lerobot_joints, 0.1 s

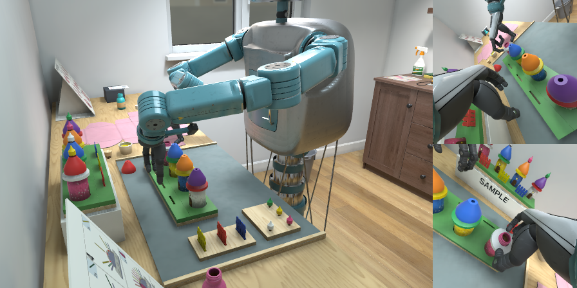R joints 71 21 -82 108 30 -85 86, 491 -9 92, 0 13 -99, 100 0 0, 31, tips 15 15 110, 16 78 111, 6 45 63. L joints 91 35 -92 52 126 -73 -81, 587 228 125, 0 0 -100, 0 100 0, 60, tips 16 -9 125, 21 -84 126, 4 -84 126. Torso joints 295. Base. Camera 753 1012 520, -37 -85 -37, -92 40 -1
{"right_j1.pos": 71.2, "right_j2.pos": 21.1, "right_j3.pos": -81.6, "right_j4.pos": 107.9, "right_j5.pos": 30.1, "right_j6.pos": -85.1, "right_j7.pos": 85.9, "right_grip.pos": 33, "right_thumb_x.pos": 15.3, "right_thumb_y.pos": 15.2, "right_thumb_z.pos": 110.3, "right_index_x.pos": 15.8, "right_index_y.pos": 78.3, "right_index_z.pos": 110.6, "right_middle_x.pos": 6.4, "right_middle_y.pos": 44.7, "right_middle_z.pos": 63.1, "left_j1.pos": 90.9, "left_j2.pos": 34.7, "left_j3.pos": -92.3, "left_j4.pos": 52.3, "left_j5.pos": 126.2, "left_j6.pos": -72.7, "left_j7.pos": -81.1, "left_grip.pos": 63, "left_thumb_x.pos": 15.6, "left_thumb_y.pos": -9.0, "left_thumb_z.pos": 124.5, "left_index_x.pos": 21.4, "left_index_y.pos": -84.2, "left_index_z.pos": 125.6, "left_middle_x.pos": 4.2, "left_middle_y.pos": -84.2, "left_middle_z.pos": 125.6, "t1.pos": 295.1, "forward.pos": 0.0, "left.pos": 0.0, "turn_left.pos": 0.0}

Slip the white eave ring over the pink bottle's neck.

{"right_j1.pos": 71.2, "right_j2.pos": 21.1, "right_j3.pos": -81.6, "right_j4.pos": 107.9, "right_j5.pos": 30.0, "right_j6.pos": -85.1, "right_j7.pos": 85.9, "right_grip.pos": 17, "right_thumb_x.pos": 15.3, "right_thumb_y.pos": 18.7, "right_thumb_z.pos": 109.3, "right_index_x.pos": 16.1, "right_index_y.pos": 74.1, "right_index_z.pos": 109.6, "right_middle_x.pos": 6.4, "right_middle_y.pos": 44.7, "right_middle_z.pos": 63.0, "left_j1.pos": 90.8, "left_j2.pos": 34.6, "left_j3.pos": -92.4, "left_j4.pos": 53.8, "left_j5.pos": 125.7, "left_j6.pos": -70.7, "left_j7.pos": -78.6, "left_grip.pos": 63, "left_thumb_x.pos": 15.7, "left_thumb_y.pos": -8.7, "left_thumb_z.pos": 124.5, "left_index_x.pos": 21.4, "left_index_y.pos": -84.4, "left_index_z.pos": 125.6, "left_middle_x.pos": 4.2, "left_middle_y.pos": -83.6, "left_middle_z.pos": 125.6, "t1.pos": 295.1, "forward.pos": 0.0, "left.pos": 0.0, "turn_left.pos": 0.0}
